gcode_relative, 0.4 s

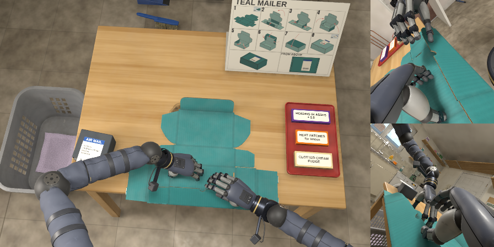R 411 -64 819, 34 69 -64, 28 57 77, 50, tips 17 19 124, 21 84 125, 4 84 125, -12 85 122, -27 86 109. L 471 44 757, 1 -1 -100, 3 100 -1, 79, tips 15 -2 125, 21 -94 125, 3 -97 125, -12 -94 122, -27 -93 108. Base. Camera 95 11 2124, 39 3 -92, 5 -100 -1

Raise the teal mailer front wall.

T1 G91 G1 X7.3 Y-3.1 Z-16.1 A0.2 B0.0 C-0.2 S60.4
T1 M100 (thumb) -2.4 -7.9 0.2
T2 G91 G1 X0.0 Y0.0 Z0.0 A0.0 B0.0 C0.0 S64.3
T2 M100 (thumb) -0.3 1.1 -0.2
T2 M100 (middle) -0.3 2.5 0.4
